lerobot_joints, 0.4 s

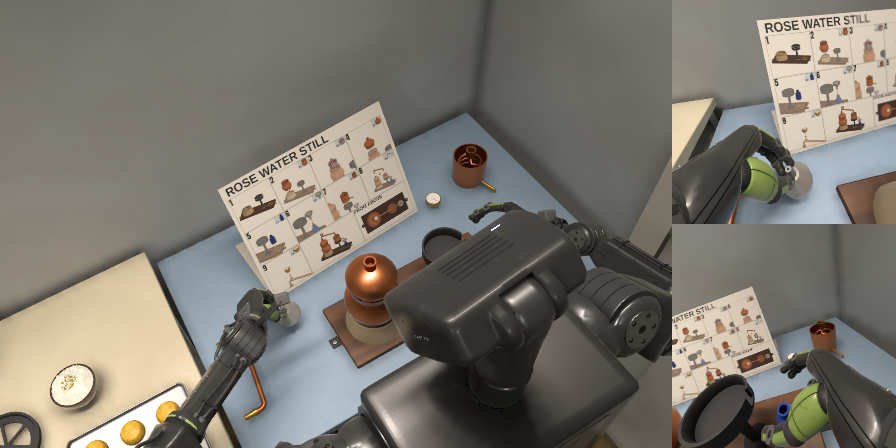R joints -28 48 9 107 84 -23 25, 414 -331 131, 35 74 -58, 91 -42 1, 76, tips 15 1 124, 24 92 126, 7 92 125, -10 40 66, -21 39 59. L joints 47 46 -78 98 25 -34 91, 514 120 83, 6 -52 -85, -99 -11 -1, 3, tips 14 -37 124, 24 -58 125, 6 -52 124, -10 -40 59, -21 -39 53. Torso joints 468. Base. Camera -159 243 1274, 54 -23 -81, -49 -87 -9
{"right_j1.pos": -27.6, "right_j2.pos": 48.5, "right_j3.pos": 8.9, "right_j4.pos": 107.2, "right_j5.pos": 84.4, "right_j6.pos": -22.6, "right_j7.pos": 24.6, "right_grip.pos": 79, "right_thumb_x.pos": 15.1, "right_thumb_y.pos": 1.2, "right_thumb_z.pos": 124.2, "right_index_x.pos": 23.9, "right_index_y.pos": 91.8, "right_index_z.pos": 125.7, "right_middle_x.pos": 6.6, "right_middle_y.pos": 92.0, "right_middle_z.pos": 125.3, "right_ring_x.pos": -9.9, "right_ring_y.pos": 40.3, "right_ring_z.pos": 66.0, "right_little_x.pos": -21.0, "right_little_y.pos": 39.1, "right_little_z.pos": 59.3, "left_j1.pos": 47.0, "left_j2.pos": 46.4, "left_j3.pos": -78.4, "left_j4.pos": 97.9, "left_j5.pos": 24.6, "left_j6.pos": -34.3, "left_j7.pos": 90.9, "left_grip.pos": 4, "left_thumb_x.pos": 14.1, "left_thumb_y.pos": -36.5, "left_thumb_z.pos": 124.2, "left_index_x.pos": 23.9, "left_index_y.pos": -57.9, "left_index_z.pos": 125.3, "left_middle_x.pos": 5.8, "left_middle_y.pos": -52.1, "left_middle_z.pos": 124.3, "left_ring_x.pos": -9.6, "left_ring_y.pos": -39.9, "left_ring_z.pos": 59.0, "left_little_x.pos": -21.2, "left_little_y.pos": -39.4, "left_little_z.pos": 53.2, "t1.pos": 468.2, "forward.pos": 0.0, "left.pos": 0.0, "turn_left.pos": 0.0}

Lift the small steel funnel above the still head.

{"right_j1.pos": -27.8, "right_j2.pos": 48.5, "right_j3.pos": 9.2, "right_j4.pos": 107.3, "right_j5.pos": 84.6, "right_j6.pos": -22.6, "right_j7.pos": 24.6, "right_grip.pos": 79, "right_thumb_x.pos": 15.2, "right_thumb_y.pos": 1.3, "right_thumb_z.pos": 124.2, "right_index_x.pos": 23.9, "right_index_y.pos": 91.9, "right_index_z.pos": 125.6, "right_middle_x.pos": 6.5, "right_middle_y.pos": 92.2, "right_middle_z.pos": 125.3, "right_ring_x.pos": -10.0, "right_ring_y.pos": 40.3, "right_ring_z.pos": 65.7, "right_little_x.pos": -20.7, "right_little_y.pos": 39.2, "right_little_z.pos": 59.5, "left_j1.pos": 47.1, "left_j2.pos": 46.7, "left_j3.pos": -78.5, "left_j4.pos": 98.4, "left_j5.pos": 24.1, "left_j6.pos": -34.0, "left_j7.pos": 91.5, "left_grip.pos": 0, "left_thumb_x.pos": 16.3, "left_thumb_y.pos": -43.8, "left_thumb_z.pos": 122.1, "left_index_x.pos": 23.0, "left_index_y.pos": -51.8, "left_index_z.pos": 123.7, "left_middle_x.pos": 6.6, "left_middle_y.pos": -52.3, "left_middle_z.pos": 124.8, "left_ring_x.pos": -10.6, "left_ring_y.pos": -41.5, "left_ring_z.pos": 56.0, "left_little_x.pos": -21.1, "left_little_y.pos": -40.6, "left_little_z.pos": 51.6, "t1.pos": 468.2, "forward.pos": 0.0, "left.pos": 0.0, "turn_left.pos": 0.0}
